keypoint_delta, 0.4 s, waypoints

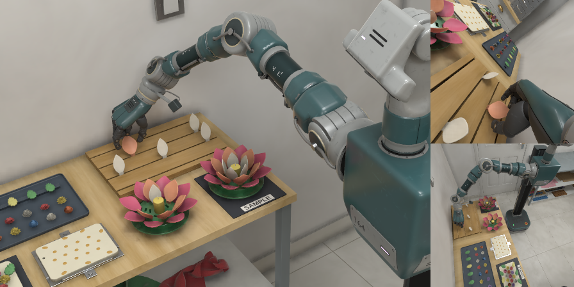R -282 981 1439, -14 97 17, -85 -3 -53, 31, tips 15 15 124, 15 78 126, 6 44 74, -10 40 66, -21 39 60. Base. Camera 1035, -3 57 82, 100 5 0

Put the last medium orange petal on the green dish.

R500502500497501497504501502t500500500i500500500m500500500r500500499l500500500 B500500500
